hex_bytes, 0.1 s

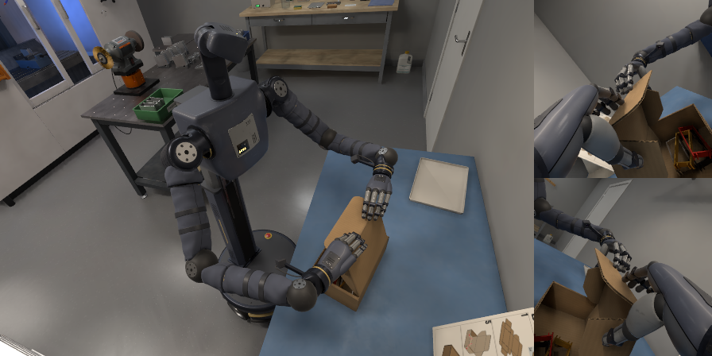R 139 743 461, 48 75 46, 53 -67 52, 86, tips 14 -4 125, 21 98 126, 4 95 125, -12 94 122, -28 94 107. L 236 743 596, -29 74 -61, 32 67 67, 85, tips 14 4 125, 21 -96 125, 4 -95 126, -13 -93 122, -27 -93 108. Base. Camera 1783, -8 67 73, 99 12 0

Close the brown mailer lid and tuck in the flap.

8957AB8247EE7C47D12F98007F47F98007F48028007F28008008008008008008008998528238127C4830508800800800800800800800800800800800800800800800800800800
